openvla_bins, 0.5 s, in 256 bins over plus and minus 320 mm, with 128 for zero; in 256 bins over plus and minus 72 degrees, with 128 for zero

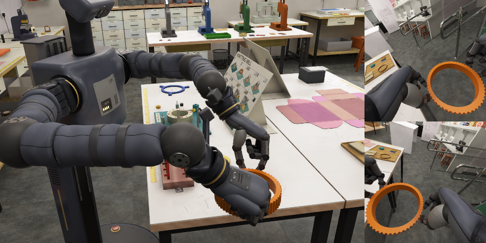R 127 174 636, 11 72 69, 97 8 -24, 6, tips 13 32 124, 16 62 125, 6 44 71, -10 41 63, -22 39 57. L 163 112 772, -4 100 9, -98 -5 20, 8, tips 12 -31 124, 15 -63 125, 7 -44 73, -9 -40 64, -21 -40 58. Base. Camera 629, -3 -91 -41

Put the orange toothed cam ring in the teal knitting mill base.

128 128 128 128 128 128 22 128 128 128 128 128 128 128 128 128 128 128 128 128 128 128 128 128 128 128 128 128 21 128 128 128 128 128 128 128 128 128 128 128 128 128 128 128 128 128 97
